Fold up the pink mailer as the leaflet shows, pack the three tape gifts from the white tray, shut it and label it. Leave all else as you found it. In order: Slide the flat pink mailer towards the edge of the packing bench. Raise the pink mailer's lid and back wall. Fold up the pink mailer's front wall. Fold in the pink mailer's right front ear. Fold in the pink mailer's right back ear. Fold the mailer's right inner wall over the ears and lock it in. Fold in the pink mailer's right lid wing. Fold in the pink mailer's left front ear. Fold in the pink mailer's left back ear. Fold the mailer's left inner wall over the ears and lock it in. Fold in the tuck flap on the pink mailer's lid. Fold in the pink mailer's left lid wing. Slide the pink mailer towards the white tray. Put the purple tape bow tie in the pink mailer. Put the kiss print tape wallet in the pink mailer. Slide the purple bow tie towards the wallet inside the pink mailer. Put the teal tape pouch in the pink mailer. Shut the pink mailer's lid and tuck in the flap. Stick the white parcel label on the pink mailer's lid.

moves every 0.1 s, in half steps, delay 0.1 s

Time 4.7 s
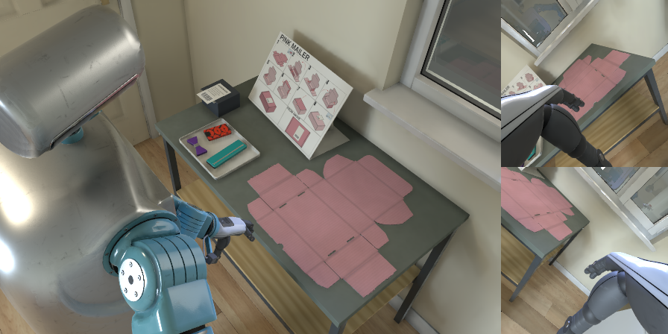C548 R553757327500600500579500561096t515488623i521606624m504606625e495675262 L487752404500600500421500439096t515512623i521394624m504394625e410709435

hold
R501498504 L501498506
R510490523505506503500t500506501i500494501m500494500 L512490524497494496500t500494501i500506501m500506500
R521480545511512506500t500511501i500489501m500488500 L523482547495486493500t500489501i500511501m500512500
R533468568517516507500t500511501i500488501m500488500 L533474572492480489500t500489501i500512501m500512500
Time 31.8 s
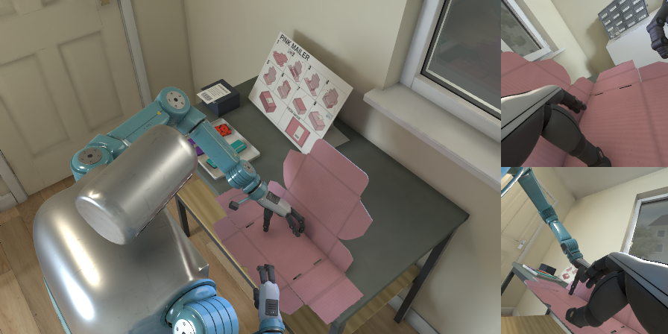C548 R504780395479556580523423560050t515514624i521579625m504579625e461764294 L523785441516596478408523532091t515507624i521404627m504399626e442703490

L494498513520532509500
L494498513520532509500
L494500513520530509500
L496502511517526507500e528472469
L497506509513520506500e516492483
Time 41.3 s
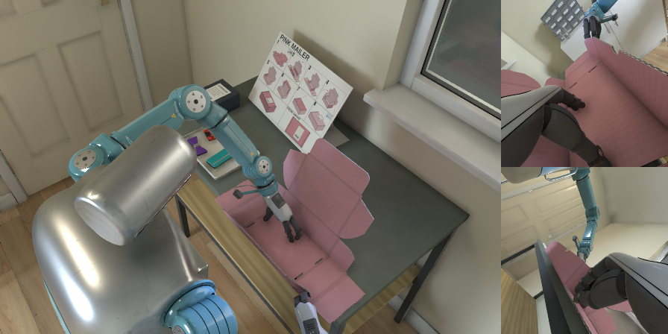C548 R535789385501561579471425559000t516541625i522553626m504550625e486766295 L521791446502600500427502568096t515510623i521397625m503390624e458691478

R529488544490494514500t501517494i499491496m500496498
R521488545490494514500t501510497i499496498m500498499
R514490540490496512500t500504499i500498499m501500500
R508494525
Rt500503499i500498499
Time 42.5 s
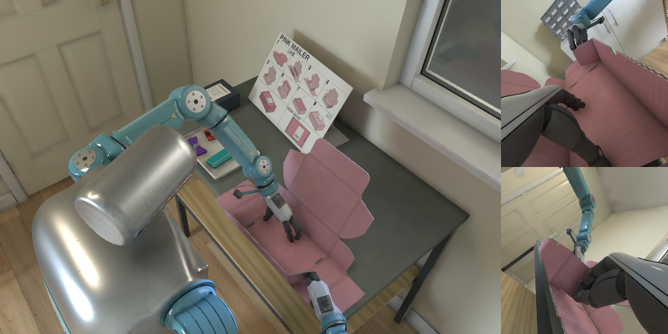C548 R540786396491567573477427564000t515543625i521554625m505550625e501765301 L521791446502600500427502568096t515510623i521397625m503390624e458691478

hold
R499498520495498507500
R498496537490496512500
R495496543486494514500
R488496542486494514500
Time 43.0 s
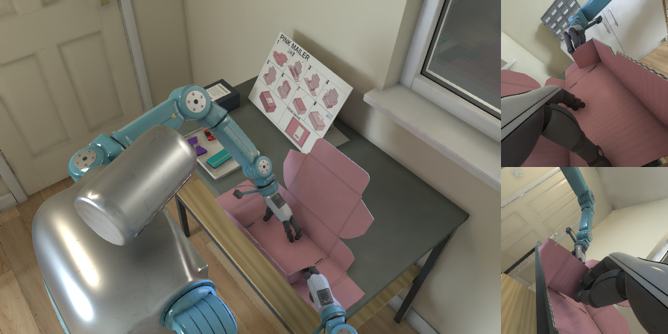C548 R540785401486570570479429567000t515543625i521553625m505550625e503765303 L521791446502600500427502568096t515510623i521397625m503390624e458691478

R482498539486494514500t500503498
R477500536486494514500
R474502530488494514500m499499500
R471502525488494514500
R469504519486494514500
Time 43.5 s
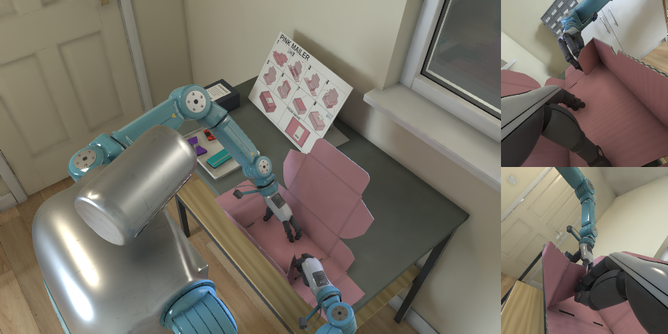C548 R533785409472575560484435574000t515543624i521553625m504550625e509765308 L521791446502600500427502568096t515510623i521397625m503390624e458691478

R468506513486496514500
R467504507488496514500
R470504503490496512500
R482504501493496507500
hold
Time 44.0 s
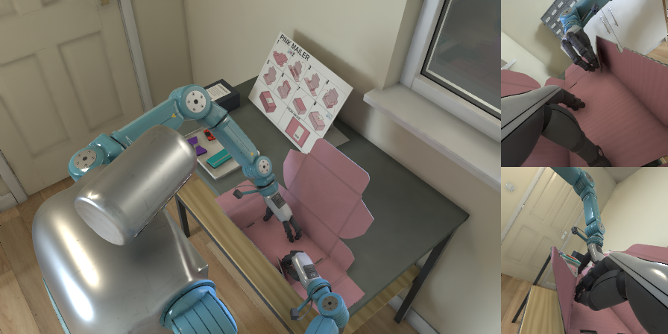C548 R524786411461577550488442581000t515543624i521553625m504549625e510764309 L521791446502600500427502568096t515510623i521397625m503390624e458691478

hold
hold
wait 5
R504502501
R518500501505502495500
R534496499512506488500t501504499
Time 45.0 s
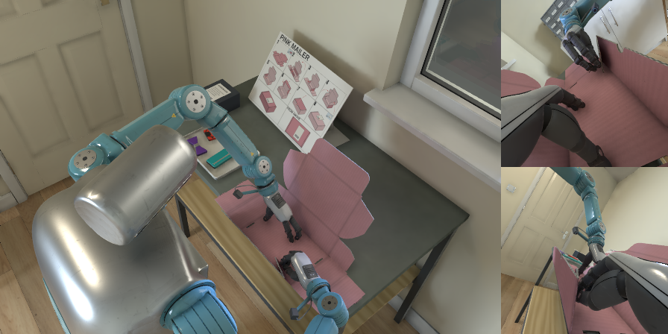C548 R524786411460577549488443581000t515543624i521553625m504549625e511764309 L521791446502600500427502568096t515510623i521397625m503390624e458691478

R545496489517508481500
R552496480521508479500
R544498473519508479500
R534500470514508484500
R526502474505506493500
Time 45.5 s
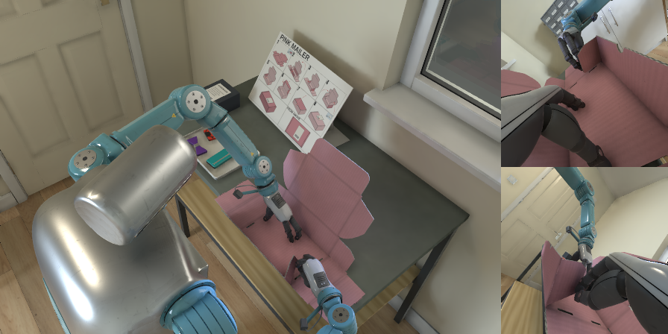C548 R536785407476574563483433572000t515543624i521553625m504550625e508765307 L521791446502600500427502568096t515510623i521397625m503390624e458691478

R523502480499506504500
R528500484490506514500
R532498483485506523500
R536498482482508527500e534478487
R538500482480510529500
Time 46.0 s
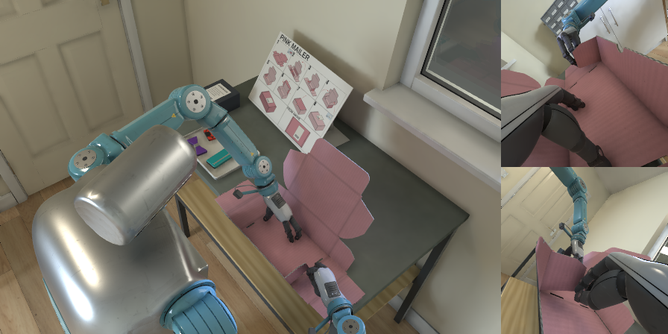C548 R543784401475574562491435575000t515543624i521553625m504550625e510763304 L521791446502600500427502568096t515510623i521397625m503390624e458691478

R545500487478508530500
R552502496478508530500
R566502508480508527500
R576502519480510527500
R579504524480510529500
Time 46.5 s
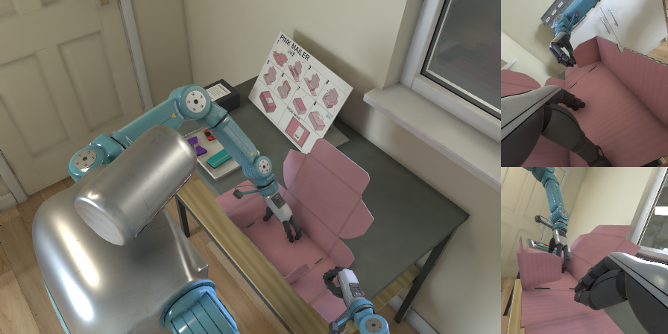C548 R555784398459576550513450586000t515543624i521553625m504550625e522757307 L521791446502600500427502568096t515510623i521397625m503390624e458691478

R577504525480508527500
R564502521483506523500t500504499
R547502517486506516500
R526504508
hold
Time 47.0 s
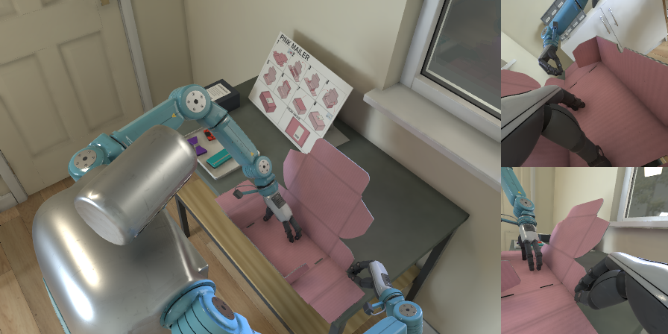C548 R572785403445572542528469591000t515543624i521553625m504550625e535749324 L521791446502600500427502568096t515510623i521397625m503390624e458691478

hold
R500502502
R505502505
R521506521
R538510537
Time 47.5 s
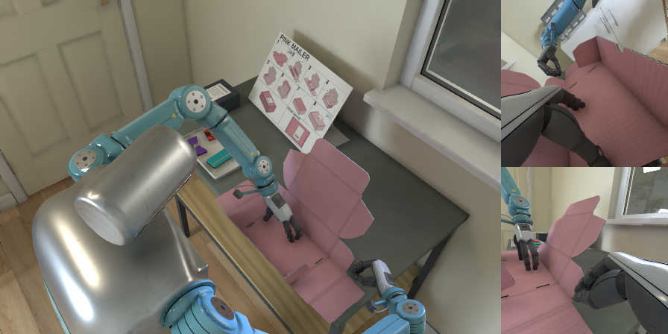C548 R573785403445573541529470591000t515543624i521553625m504550625e536748325 L521791446502600500427502568096t515510623i521397625m503390624e458691478

R537510545
R525508545
R500508542498500500500
R481508537
R472506518
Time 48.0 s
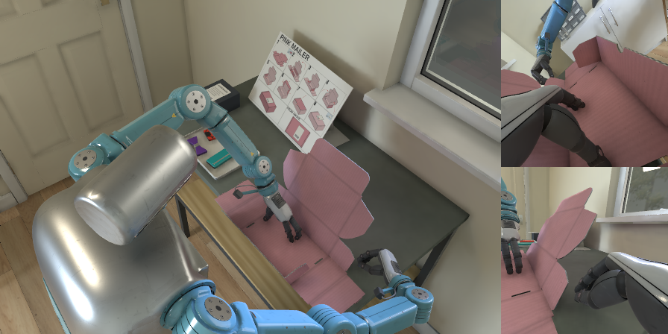C548 R579786414445572541529470591000t515543624i521553625m504550625e541739344 L521791446502600500427502568096t515510623i521397625m503390624e458691478

R469500497498500502500
R462494479498500502500t500503499
R457490472498498498500
R456490474498496490500e479526426
R457488484502494486500
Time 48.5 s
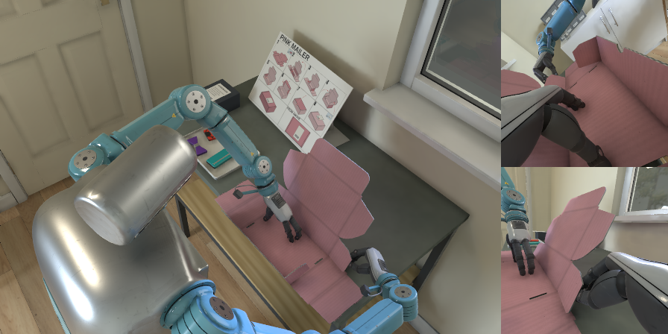C548 R571786413444573540529472592000t515543624i521553625m504550625e535749331 L521791446502600500427502568096t515510623i521397625m503390624e458691478

R458490492502494484500t502513495i499491497m501496498
R463490498501494482500t503523490i498485494m501493496
R462490504503494479500t504527487i498482492m501491495
R463492510503494479500
R464494514503494481500i499482491
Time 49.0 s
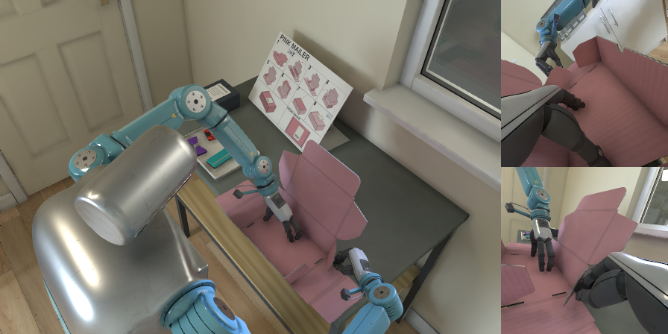C548 R559783410456581538519467593000t514546623i520553625m504549625e530753318 L521791446502600500427502568096t515510623i521397625m503390624e458691478

R464496518501494482500t504523489i498483492m500493496
R465500522501494482500t503519490i498486493m500494496
R468502527501494482500t501511495i498492497m500497498
R470506531501494482500t500500499i497499499m501501500
R473510533501496480500t500496500i499501500m501502501
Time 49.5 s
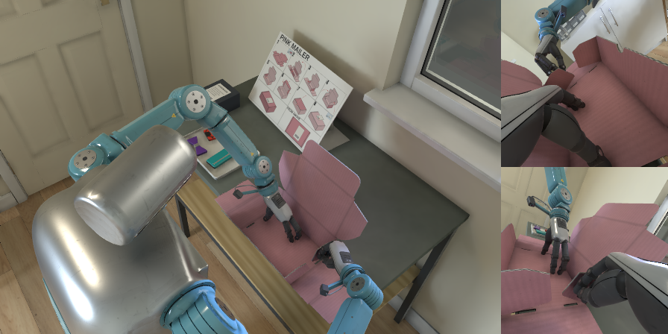C548 R550782415469588537507463593000t514549622i523551625m503548624e528755315 L521791446502600500427502568096t515510623i521397625m503390624e458691478

R477510532503496479500
R481512531501494482500i500499500m500501501
R486514530501494482500t499498500i500499500m499502501
R491514532501494480500
R494514529501494480500t500498500
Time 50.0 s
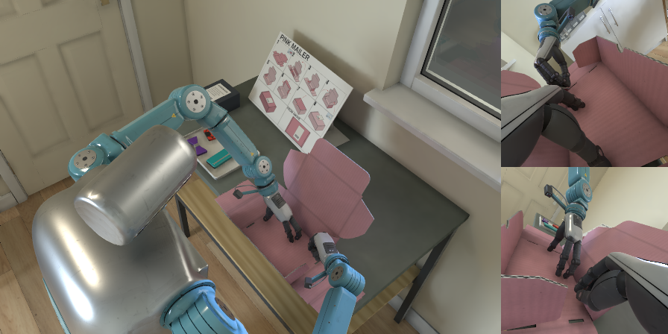C548 R545785423484591538496461592000t515547622i523554626m504548624e526757319 L521791446502600500427502568096t515510623i521397625m503390624e458691478

R496514527500496484500
R498510516498498490500
hold
R502502502500500500500
hold
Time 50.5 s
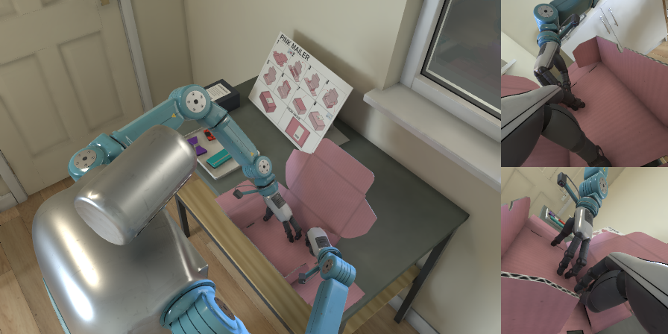C548 R544787428494593537488462592000t515546621i523554626m503549624e525758323 L521791446502600500427502568096t515510623i521397625m503390624e458691478

hold
R504494489500502510500i500499500m499502501
R510486476499504518500t499492502i501505501m499508502
R517482465500508524500t499478503i501516502m499520503
R520482460498508529500t499469502i501525501m499529503
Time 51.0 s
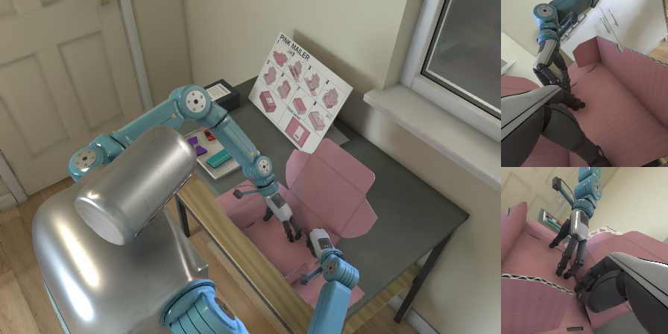C548 R545786425489592537492462592000t515544622i523555626m503551625e526757321 L521791446502600500427502568096t515510623i521397625m503390624e458691478

R530486461499508531500t500474501i500521500m500522501
R535490462498506529500i498513498m502514498
R534494456497504521500t501494500m502511497
R533494450498502510500i498501499m502507497
R531498441t501500500m501501499
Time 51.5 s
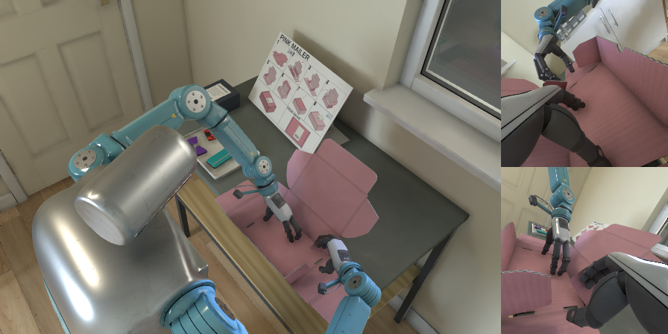C548 R551782414469587537507463593052t514513624i522580626m503580626e528754315 L521791446502600500427502568096t515510623i521397625m503390624e458691478

R526500435499500494500m500497500
R514502445500496484500m500496501
R500506458501492478500t500501501i500499500
R492508463500492472500t500501500
R488510461501492467500
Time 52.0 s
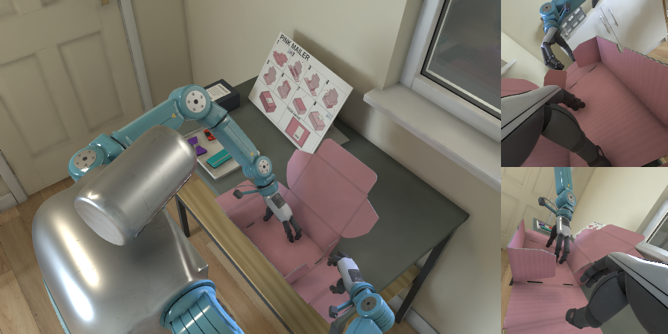C548 R556781399476590537502462593052t515513624i521580626m504580625e527751303 L521791446502600500427502568096t515510623i521397625m503390624e458691478

R486510460501490465500
R486510460500488464500
R486510460498488464500
R488510459498490464500
R488512459501490465500
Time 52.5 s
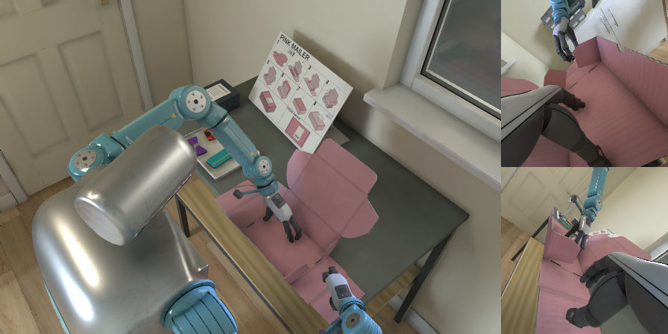C548 R553784388503593536481465592050t515514624i521579626m504580625e521748290 L521791446502600500427502568096t515510623i521397625m503390624e458691478

R486512460501490465500e474474449
R486512460500490464500
R488512459500490464500
R488514459501490465500
R488514459499490466500
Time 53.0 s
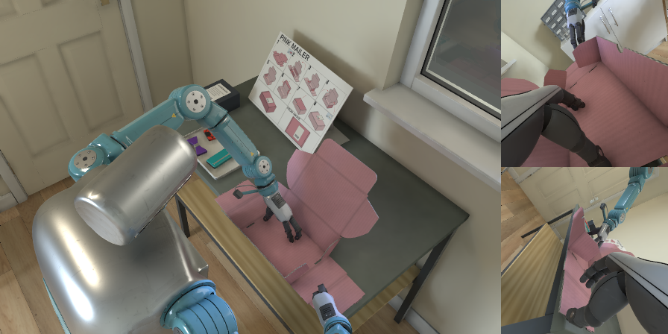C548 R551786376530587539463474589050t515514624i521579626m504580625e513741276 L521791446502600500427502568096t515510623i521397625m503390624e458691478

R488512459498490464500
R487512457500490464500
R488514459501490465500
R488514461499490466500
R491512467500492472500
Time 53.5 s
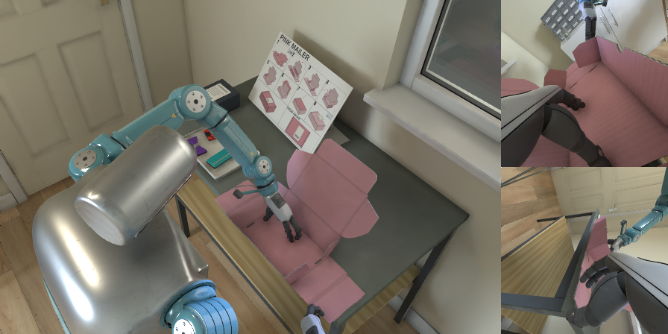C548 R548789365553573543448488585050t515514624i521579626m504580625e501736267 L521791446502600500427502568096t515510623i521397625m503390624e458691478

R494508475501494478500
R498506486
hold
R502502502498500500500
hold
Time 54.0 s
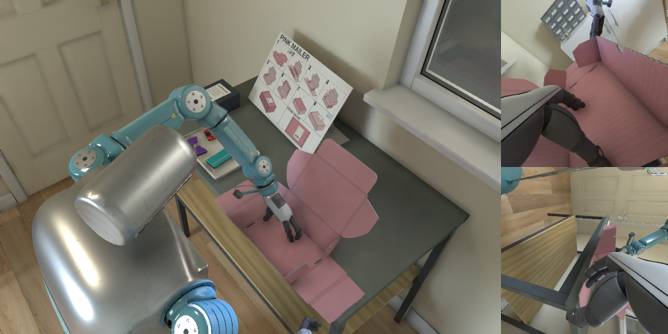C548 R546790359562564546443497582050t515514624i521579626m504580625e493736264 L521791446502600500427502568096t515510623i521397625m503390624e458691478

hold
R494508513499496492500
R488516524497490482500
R483524533496486476500
R479528538496484472500
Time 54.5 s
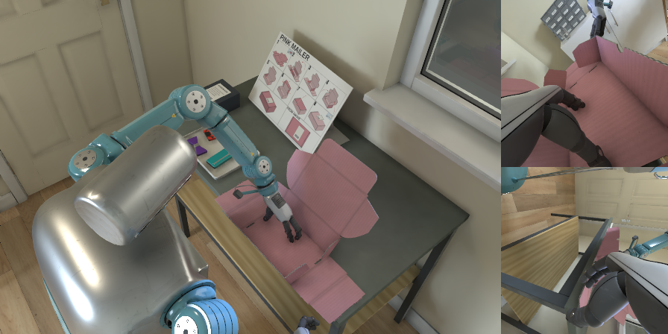C548 R545792362565560547440502580050t515514624i521579626m504580625e493737265 L521791446502600500427502568096t515510623i521397625m503390624e458691478

R478530540495482470500
R479530538495482470500
R483526535496484474500
R487522532497486478500
R503516530498490484500
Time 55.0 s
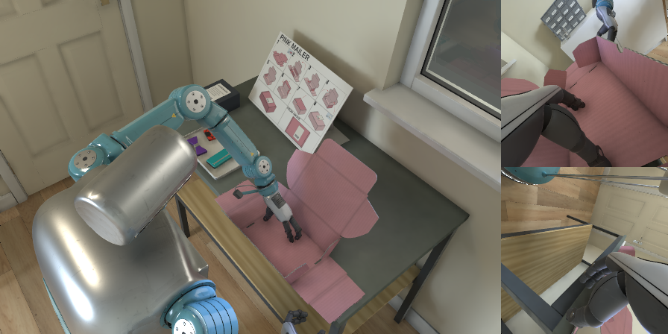C548 R540798372571544555432521570050t515514624i521579626m504580625e492745271 L521791446502600500427502568096t515510623i521397625m503390624e458691478

R517508530498494490500
R527502528
R528498524497498496500
R518492513495494491500
R507486505492490485500e502500502
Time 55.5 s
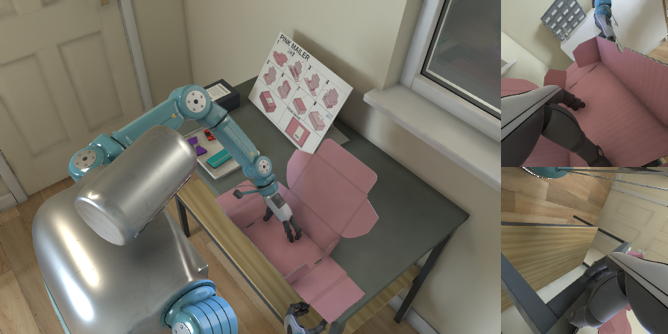C548 R544800379571538559431529566050t515514624i521579626m504580625e495751277 L521791446502600500427502568096t515510623i521397625m503390624e458691478

R502480500491486479500e501494496
R500478500490484475500e505490491
R502476498488484474500
R502474500488482472500
R502476502488482472500t500500501
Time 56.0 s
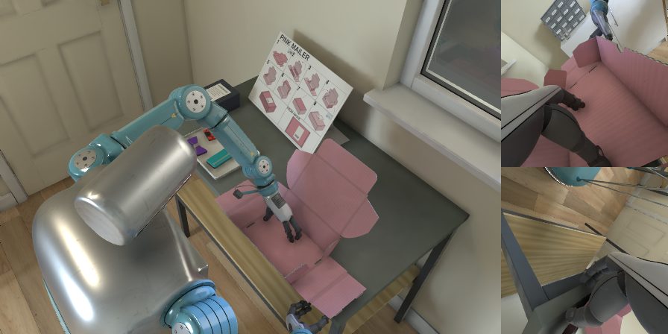C548 R544794379571530564431548554050t515514624i521579626m504580625e497749275 L521791446502600500427502568096t515510623i521397625m503390624e458691478

R502480502490482471500
R503480506490480471500
R503482508491480471500
R503482510491478469500t499500500
R503484510491478469500
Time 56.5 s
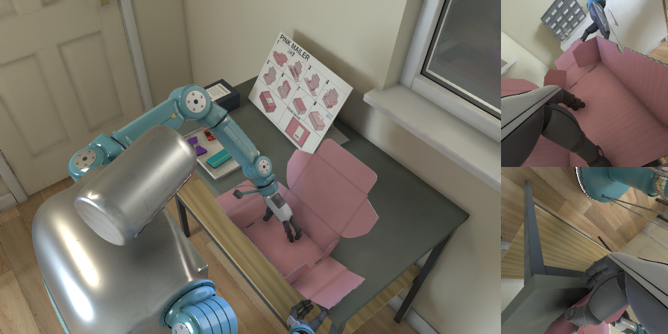C548 R544788380565518574439570536050t516514625i521579626m504580625e501745273 L521791446502600500427502568096t515510623i521397625m503390624e458691478

R506482511491478471500e518490499
R506482511493478471500t498500499e518488499
R506484513493478471500e535478501
R509486517494476473500t498499499e555464502
R509488519494474475500e566456506
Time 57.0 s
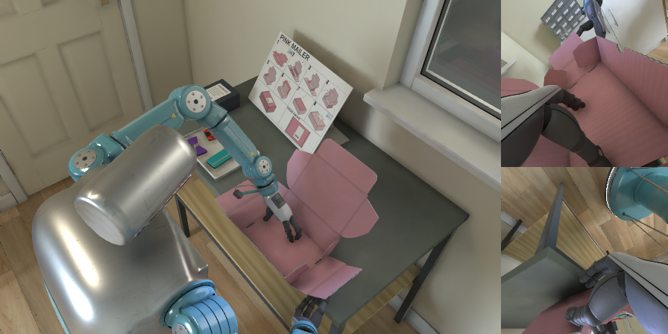C548 R545783383552506585456587520049t516515624i521579626m504580625e508741273 L521791446502600500427502568096t515510623i521397625m503390624e458691478

R511488519494474473500e564452510
R511488519494474473500e559454515
R511486521496474474500e553458518
R514488522496474474500t499499500e550462521
R514490522496472474500e544468522
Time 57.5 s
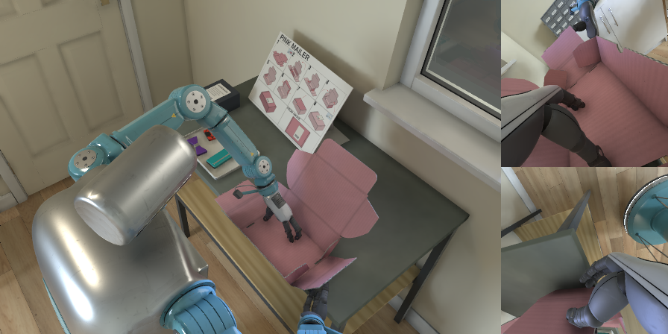C548 R546779388531500595476597508050t515515624i521579626m504580625e524729276 L521791446502600500427502568096t515510623i521397625m503390624e458691478

R516492524498472474500e538474524
R514494526502474473500t499499501e538472526
R514494524503476477500e539468530
R511496521501480480500e539464530
R512496523501480482500e538464535
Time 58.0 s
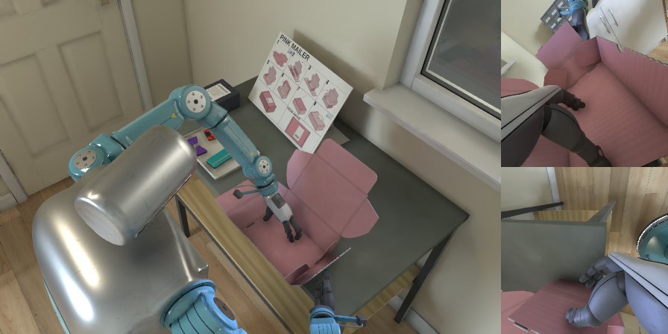C548 R549777393509496599497600505051t515514624i521579626m504580625e535721283 L521791446502600500427502568096t515510623i521397625m503390624e458691478

R512496524501478480500e539462541
R516496524501478478500
R513494520501480480500t500500499
R511496517500484484500
R506498511499490492500t501500500
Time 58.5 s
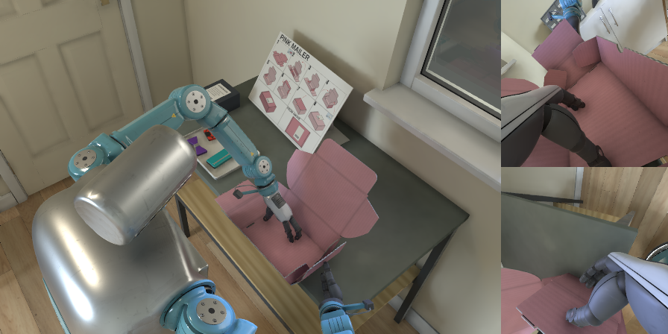C548 R551775399487494599516598508051t514514625i521579626m504580625e544712292 L521791446502600500427502568096t515510623i521397625m503390624e458691478

hold
hold
hold
R505504509501496494500t501493500i500506500m500505500
R510504515504492487500t501486500i500511500m500511500
